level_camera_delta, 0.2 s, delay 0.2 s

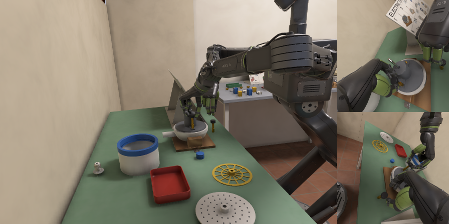R 190 347 1038, 0 100 0, -47 0 -88, 32, tips 15 23 124, 24 70 125, 6 71 125, -10 40 66, -22 39 60. L 80 312 913, -2 100 6, 72 5 -69, 17, tips 16 -30 124, 24 -61 125, 6 -63 124, -10 -43 56, -22 -42 51. Base. Camera 457, -2 31 95, 100 7 0

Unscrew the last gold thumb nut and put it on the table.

R501500501t500500500i500500500m500500500r500500500l501499499 L499499501495430496485t501484494i498507498m500508497r500500500l501501500 B500500500
